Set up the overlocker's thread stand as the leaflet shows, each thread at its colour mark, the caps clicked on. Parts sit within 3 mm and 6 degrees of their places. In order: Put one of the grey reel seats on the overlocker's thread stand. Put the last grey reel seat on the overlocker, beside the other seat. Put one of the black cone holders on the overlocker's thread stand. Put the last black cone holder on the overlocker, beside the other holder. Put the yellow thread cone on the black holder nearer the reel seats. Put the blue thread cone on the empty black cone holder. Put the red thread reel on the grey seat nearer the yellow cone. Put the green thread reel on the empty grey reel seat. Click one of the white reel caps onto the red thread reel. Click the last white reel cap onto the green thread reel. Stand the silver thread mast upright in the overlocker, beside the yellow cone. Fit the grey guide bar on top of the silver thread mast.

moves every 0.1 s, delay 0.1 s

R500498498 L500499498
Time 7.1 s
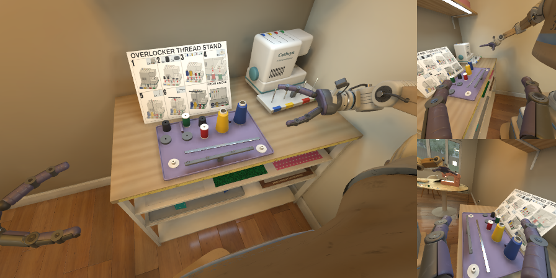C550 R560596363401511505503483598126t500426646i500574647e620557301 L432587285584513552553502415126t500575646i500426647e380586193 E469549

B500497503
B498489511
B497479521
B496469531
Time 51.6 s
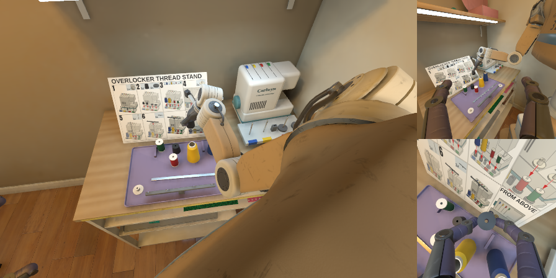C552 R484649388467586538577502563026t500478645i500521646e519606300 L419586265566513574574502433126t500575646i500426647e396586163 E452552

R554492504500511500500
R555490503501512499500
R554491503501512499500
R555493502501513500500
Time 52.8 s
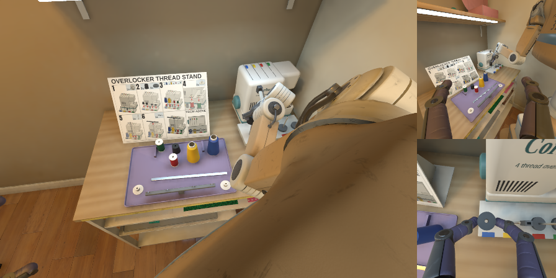C552 R549647390489586549598501520026t500478645i500521646e527609302 L419586265566513574574502433126t500575646i500426647e395586163 E452552

hold
hold
R501499499
L501499499
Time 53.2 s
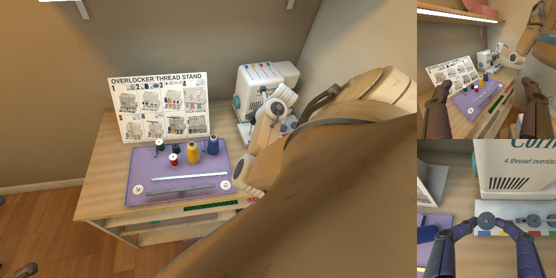C552 R551647390491587549598500518026t500478645i500521646e528609302 L419586265566513574574502433126t500575646i500426647e395586163 E452552

R500499500
R498500500
R497501500
R497502499
R498502499
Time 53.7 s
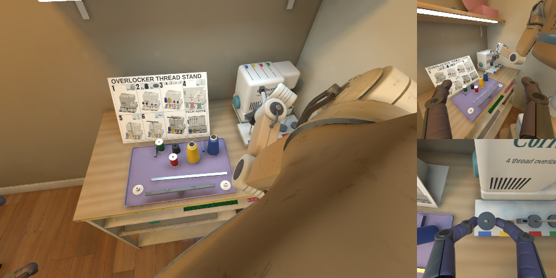C552 R550648391491587549598500518026t500478645i500521646e528609302 L419586265566513574574502433126t500575646i500426647e395586163 E452552

R500503499
R500504499
R500505499
R501505499
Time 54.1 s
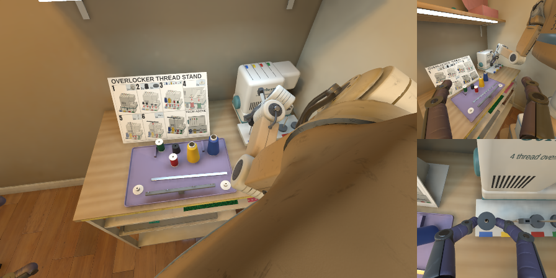C552 R549649391491587549598500518026t500478645i500521646e527609301 L419586265566513574574502433126t500575646i500426647e395586163 E452552

hold
hold
hold
hold
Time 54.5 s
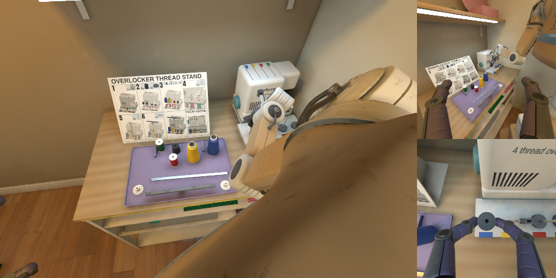C552 R549651391491587549598500518026t500478645i500521646e526609301 L419586265566513574574502433126t500575646i500426647e395586163 E452552

hold
R500499499
hold
R500499499
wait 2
R500510499
R500521499
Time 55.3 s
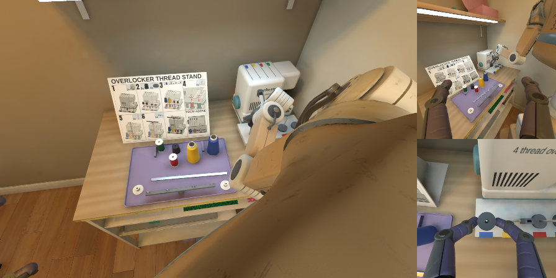C552 R549651391491587549598500518026t500478645i500521646e526609301 L419586265566513574574502433126t500575646i500426647e395586163 E452552

R500527499e494498500
R500528498
R500525498
R500519498
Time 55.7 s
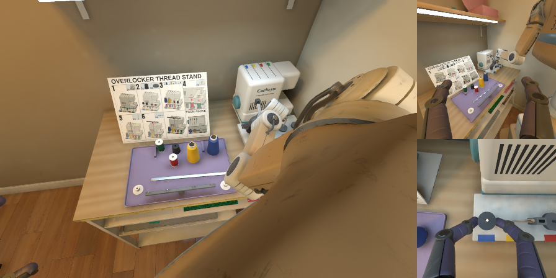C552 R549663391491587549598500518026t500478645i500521646e524608301 L419586265566513574575502433126t500575646i500426647e395586163 E452552

R501513498
R500508498t500512496i500481493
R500504498t500504499i500493498
Rt500499500i500501500
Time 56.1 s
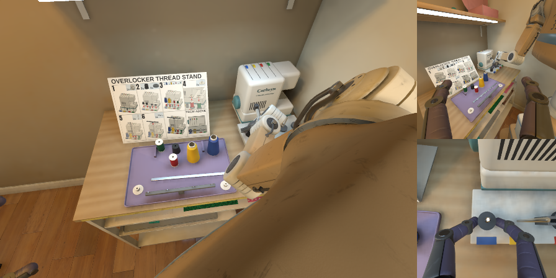C552 R549669390491587549598500518027t500478645i500522646e523608302 L419586265566513574574502433126t500575646i500426647e395586163 E452552

Rt500497500i500503500
Rt500495500i500504500
Rt500493500i500505500
Rt500496500
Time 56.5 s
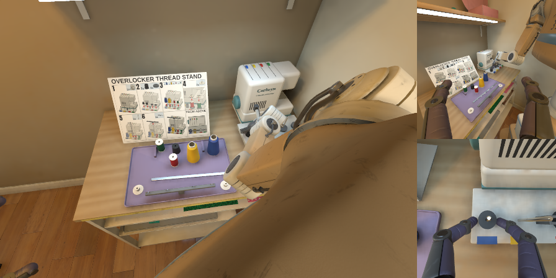C552 R549669390491587549598500518035t500474646i500526647e523608302 L419586265566513574574502433126t500575646i500426647e395586163 E452552

hold
hold
hold
R501484500
R499469499500499500500
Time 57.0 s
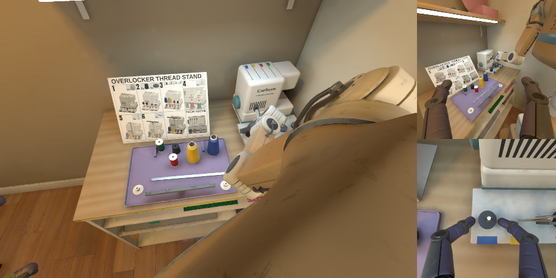C552 R549669390491587549598500518041t500471646i500529647e523608302 L419586265566513574574502433126t500575646i500426647e395586163 E452552

R491460497499497500500t500499501
R481458495498494501500t500493501i500506500
R467468493497491501500t500494500
R457480492496489501500
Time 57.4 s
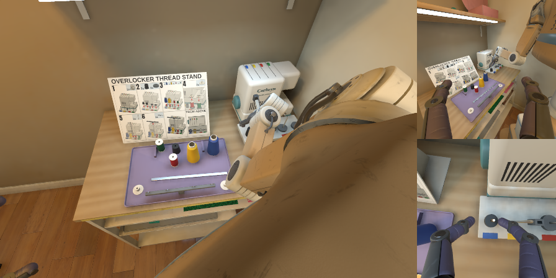C552 R545654389489587548597500523045t500469646i500530647e525609300 L419586265566513574574502433126t500575646i500426647e395586163 E452552

R452492491495489501500
R450498490496490500500
R450503490497492500500
R448506490497493500500
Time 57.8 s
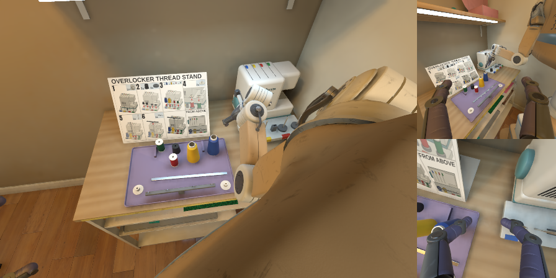C552 R525649386482590540593502537053t500465646i500535647e529611297 L419586265566513574574502433126t500575646i500426647e395586163 E452552

R450508492498495500500
R449510492498496500500
R451510492
R451510491499498500500
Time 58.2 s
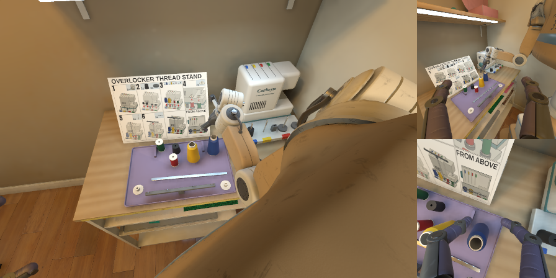C552 R502653382480591535590502544053t500465646i500535647e530611297 L419586265566513574574502433126t500575646i500426647e395586163 E452552

R451511489
R452512488500498500500
R452513485501498500500e483494503
R455512484502498500500e482493502
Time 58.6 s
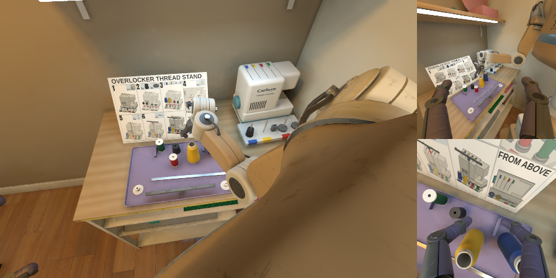C552 R481659378480592534589502546053t500465646i500535647e524609300 L419586265566513574575502433126t500575646i500426647e396586163 E452552

R465510486502499500500
R475507489501499500500
R486503493
hold
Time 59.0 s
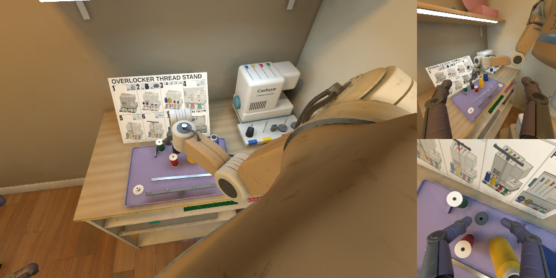C552 R465664372481591536588500547053t500465646i500535647e518606300 L419586265566513574575502433126t500575646i500426647e396586163 E452552

hold
hold
hold
hold
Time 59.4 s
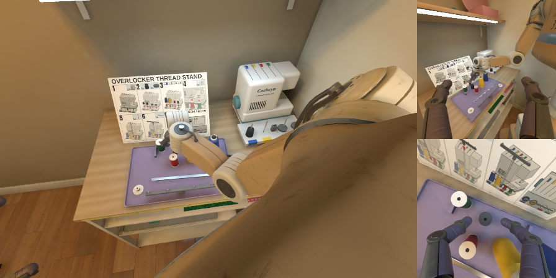C552 R464664372480591536588500548053t500465646i500535647e517606300 L419586265566513574574502433126t500575646i500426647e396586163 E452552

R500508501
R500517501
R499520500
R500519499
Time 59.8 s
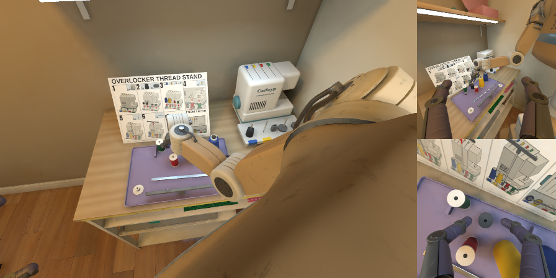C552 R463669372480591536588500548053t500465646i500535647e516605300 L419586265566513574575502433126t500575646i500426647e396586163 E452552

R501514499
R502509499
R502504500
hold
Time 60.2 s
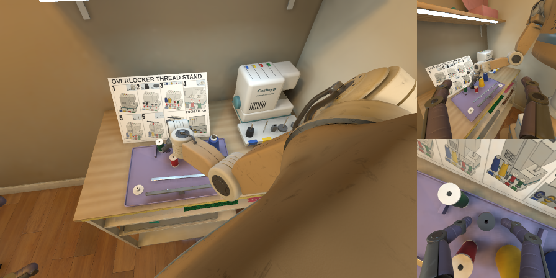C552 R463675372480591535588500548053t500465646i500535647e515605300 L419586265566513574574502433126t500575646i500426647e396586163 E452552

hold
Rt500505500i500495500
hold
Rt500505500i500495500
Rt500505500i500495500
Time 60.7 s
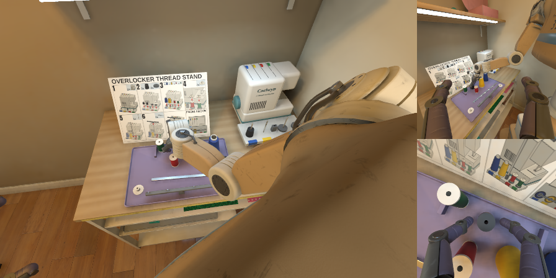C552 R463675372480591536588500548047t500468646i500532647e515605300 L419586265566513574574502433126t500575646i500426647e396586163 E452552

Rt500505500i500495500
Rt500505500i500495500
Rt500505500i500495500
Rt500505500i500495500
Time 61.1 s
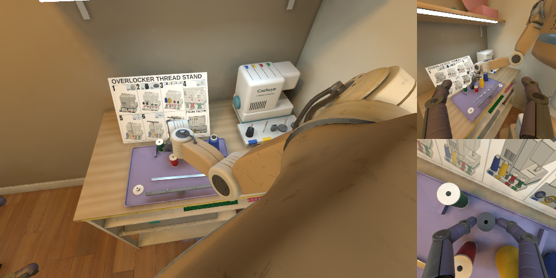C552 R463675372480591536588500548035t500474646i500526647e515605300 L419586265566513574574502433126t500575646i500426647e396586163 E452552

Rt500505500i500495500
Rt500505498i500491497
Rt500510496i500482493
Rt500516494i500475490
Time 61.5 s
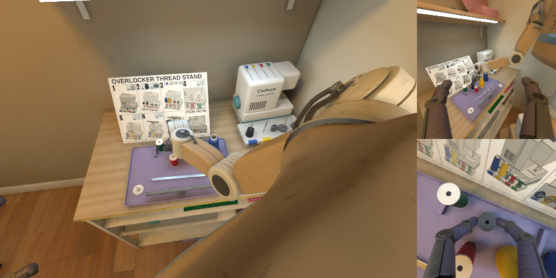C552 R463675372480591536588500548030t500477646i500524647e515605300 L419586265566513574574502433126t500575646i500426647e396586163 E452552

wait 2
Rt500516494
hold
R502499500
hold
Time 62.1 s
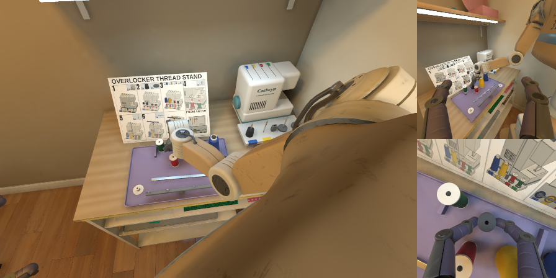C552 R463676372480591536588500548028t500478646i500522646e515605300 L419586265566513574574502433126t500575646i500426647e396586163 E452552

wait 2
R504490502
R509482505
R521481514500502501500
R534485522500504502500
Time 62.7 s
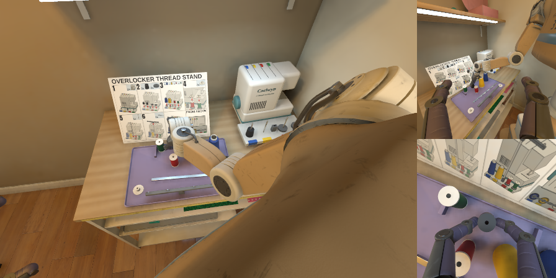C552 R465672373480591536588500548028t500478646i500522646e516605300 L419586265566513574574502433126t500575646i500426647e396586163 E452552

R543487526500505503500
R546488526500505503500
R547487523499507502500
R548486520499508502500
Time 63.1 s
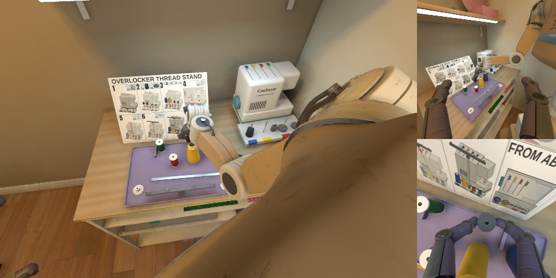C552 R481666384479591537591504542028t500478646i500522646e522607301 L419586265566513574574502433126t500575646i500426647e396586163 E452552

R550483515499509501500
R551480510499511501500
R549478505499512500500
R550477501499514500500
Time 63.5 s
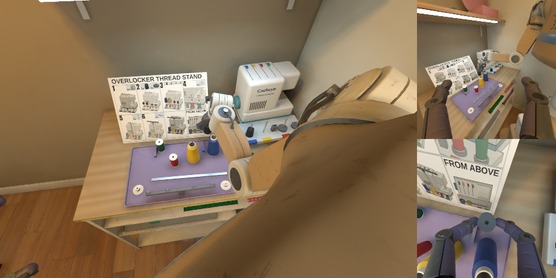C552 R502660390482591538595507529028t500478646i500522646e527609302 L419586265566513574574502433126t500575646i500426647e396586163 E452552

R549477498498515499500
R549477497498516498500
R549479498499518498500
R548482500499518498500
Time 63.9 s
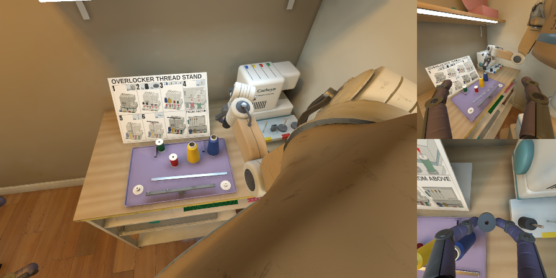C552 R523650390491592539600506508028t500478646i500522646e538611303 L419586265566513574574502433126t500575646i500426647e396586163 E452552

R548485503499518497500
R547488505499519497500
R545493507500519497500
R544497509500518497500
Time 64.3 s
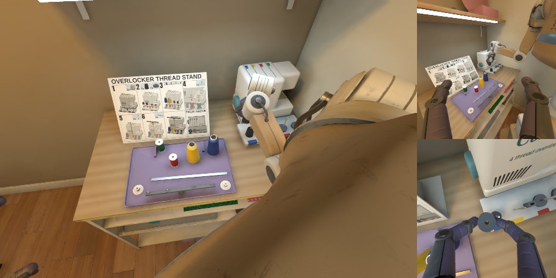C552 R544644391505592539598503480028t500478646i500522646e551609307 L419586265566513574574502433126t500575646i500426647e395586163 E452552

R542501509500519497500
R538505507501518498500
R531508504501515499500
R521508502500511500500
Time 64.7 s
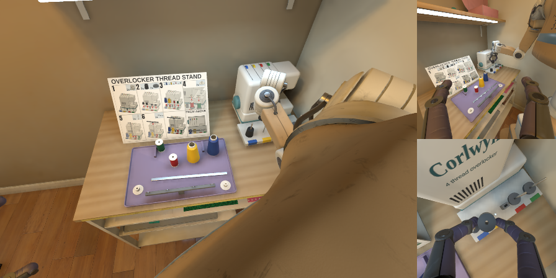C552 R561645395518591536589500455028t500478646i500522646e558607311 L419586265566513574574502433126t500575646i500426647e395586163 E452552

R510504500500506500500
hold
hold
hold
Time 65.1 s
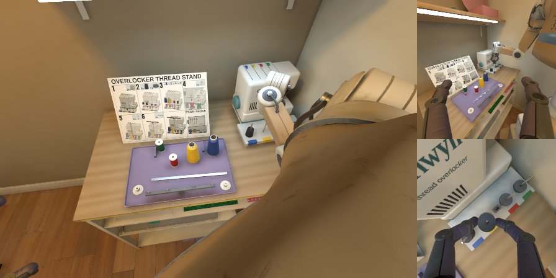C552 R567647395522592534584500446028t500478646i500522646e557606312 L419586265566513574574502433126t500575646i500426647e395586163 E452552

hold
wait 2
R499498499
hold
hold
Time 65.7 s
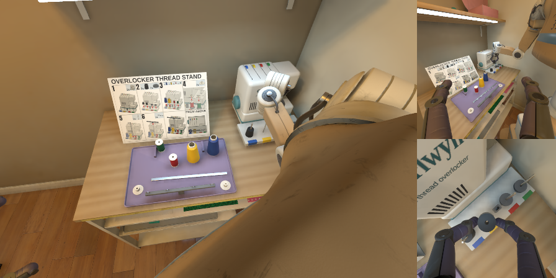C552 R567647395522591534584500446028t500478646i500522646e558606312 L419586265566513574574502433126t500575646i500426647e395586163 E452552

hold
R500500499
R499502499
R498503499
R498504498e499502496
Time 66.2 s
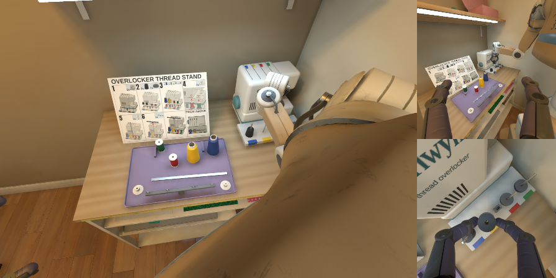C552 R566648395522591534584500446028t500478646i500522646e557606312 L419586265566513574574502433126t500575646i500426647e395586163 E452552

R499504498
R500504499
R501504499
R500503499
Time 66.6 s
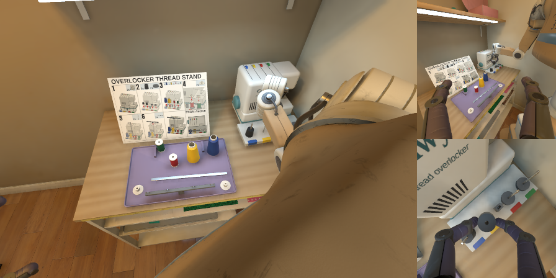C552 R566650395522591534584500446028t500478646i500522646e556607311 L419586265566513574574502433126t500575646i500426647e395586163 E452552

hold
hold
R501510499
R501521499
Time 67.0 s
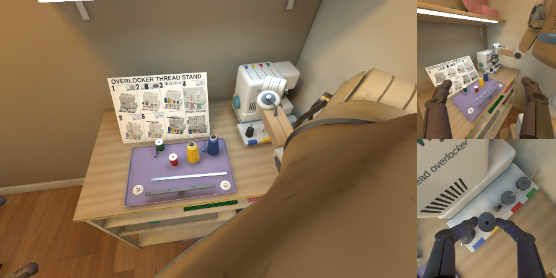C552 R566652395522591534584500446028t500478645i500522646e556607311 L419586265566513574574502433126t500575646i500426647e395586163 E452552

R500526499
R500527499
R500524499
R500519499
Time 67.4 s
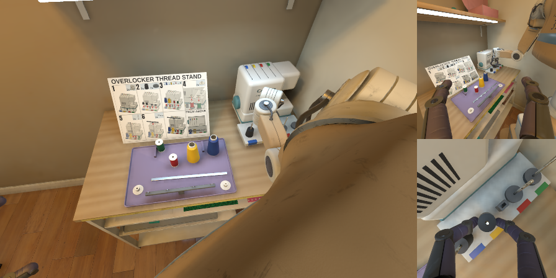C552 R566664395522592534584500446028t500478645i500523646e550608310 L419586265566513574575502433126t500575646i500426647e395586163 E452552

R500512499
R500507499t500512496i500482494
R500503499t500504499i500494499
R500500499t500499500i500501500
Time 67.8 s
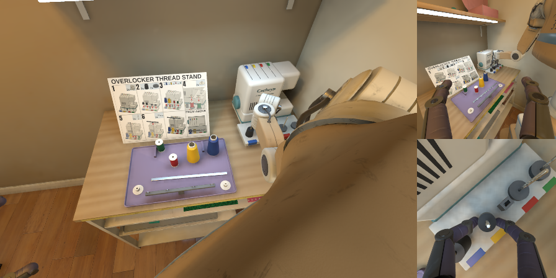C552 R566669395522591534584500446028t500478645i500523646e547608310 L419586265566513574574502433126t500575646i500426647e395586163 E452552

Rt500497500i500503500
Rt500495500i500504500
hold
Rt500497500
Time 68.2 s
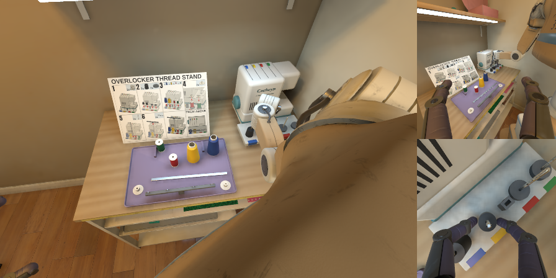C552 R566669395522591534584500446036t500474646i500527647e547608310 L419586265566513574574502433126t500575646i500426647e395586163 E452552

Rt500498500
Rt500498500i500501500
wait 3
R500484499
R497470498500499500500
R486463496500495500500
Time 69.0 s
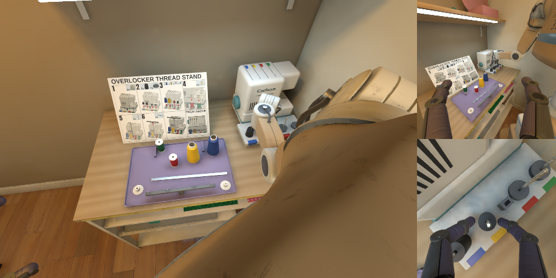C552 R566667395522591534584500446041t500471646i500529647e547608309 L419586265566513574574502433126t500575646i500426647e395586163 E452552

R474462493500491500500t500494500i500506500
R464468489500487500500t500488500i500512500
R457475486500485501500
R454480483500485501500
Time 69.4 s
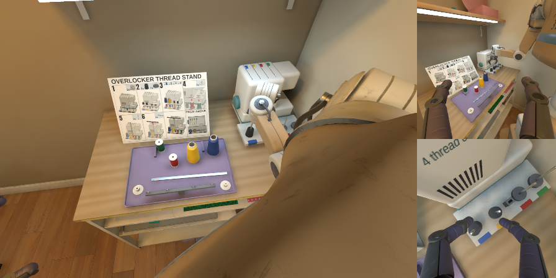C552 R556652393518591537590500456052t500465646i500534647e554609307 L419586265566513574574502433126t500575646i500426647e395586163 E452552

R455484482500485500500
R455489479501485500500
R454492476501485500500
R454495474502486500500
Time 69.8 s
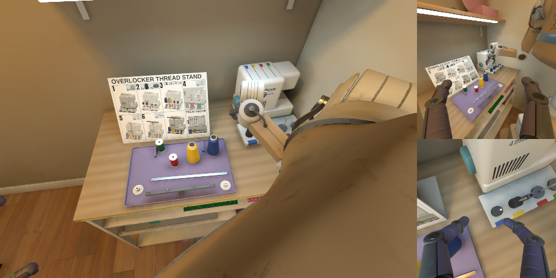C552 R536646386510591541597500477065t500459646i500540647e559608306 L419586265566513574574502433126t500575646i500426647e395586163 E452552

R455498474502487500500
R454499474502486500500
R454499476502486500500
R453499477502486501500
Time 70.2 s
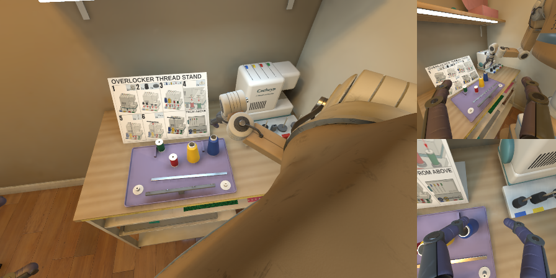C552 R516645375502589545600499497065t500459646i500540647e563607308 L419586265566513574574502433126t500575646i500426647e395586163 E452552

R452501478502486502500
R453502480502487502500
R454503481502487502500
R463503484502489501500
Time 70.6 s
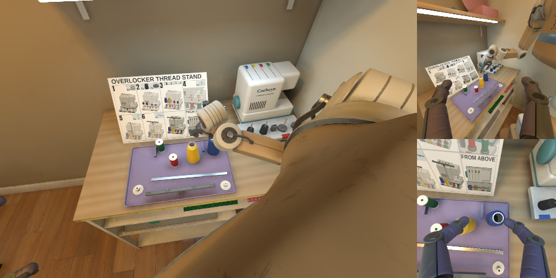C552 R496646366493588547599499517065t500459646i500540647e559606312 L419586265566513574574502433126t500575646i500426647e395586163 E452552

R474503488502492501500
R487501494
R496499497
hold
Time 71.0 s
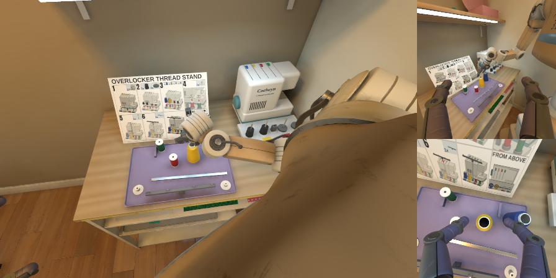C552 R484647362486586549596499528065t500459646i500540647e554606314 L419586265566513574574502433126t500575646i500426647e396586163 E452552

hold
hold
hold
R502499500
hold
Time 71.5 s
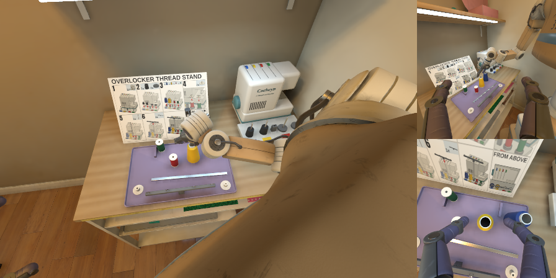C552 R483647361486586548596500528065t500459646i500540647e553606313 L419586265566513574574502433126t500575646i500426647e396586163 E452552

hold
hold
R500512498
R500524498
